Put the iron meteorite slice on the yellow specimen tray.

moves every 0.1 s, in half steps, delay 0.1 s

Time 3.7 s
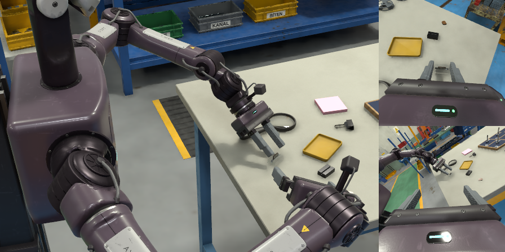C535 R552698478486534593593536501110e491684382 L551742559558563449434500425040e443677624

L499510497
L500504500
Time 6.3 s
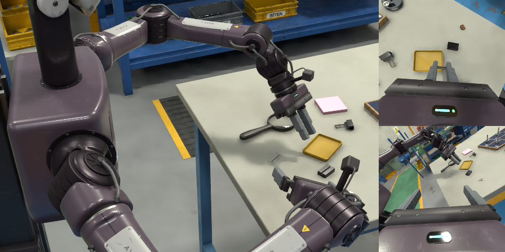C535 R552698478486534593593536501110e491684382 L575735566542582461433499426021e473670611

L538522516512500511500
L522522510510500507500
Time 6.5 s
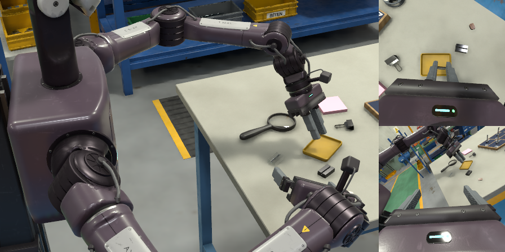C535 R552698478486534593593536501110e491684382 L582738568537586465433499426021e482668602

L508512506505500503500
hold
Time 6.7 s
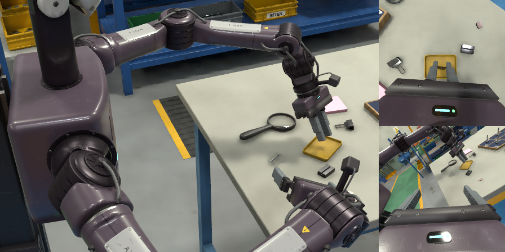C535 R552698478486534593593536501110e491684382 L585740569534589468432499426021e487668596

L496500502
L496500502
